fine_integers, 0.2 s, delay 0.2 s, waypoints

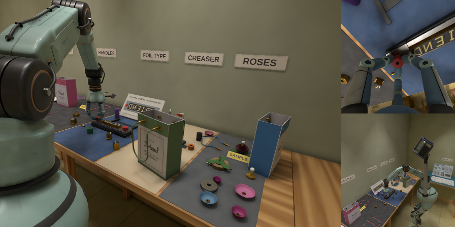R 447 397 50, 0 0 -100, -87 -50 0, 19, tips 0 -19 146, 14 8 145, -15 8 145. Base. Camera -151 -429 396, 82 49 -31, 53 -85 5
44737,39733,4986,27152,-15753,39,1912,0,-1879,14557,1411,833,14544,-1536,839,14510,0,0,0

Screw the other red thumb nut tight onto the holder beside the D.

44912,39831,4984,24153,-20047,31,513,0,39,13546,-614,-875,13099,609,-644,13089,-32,75,0
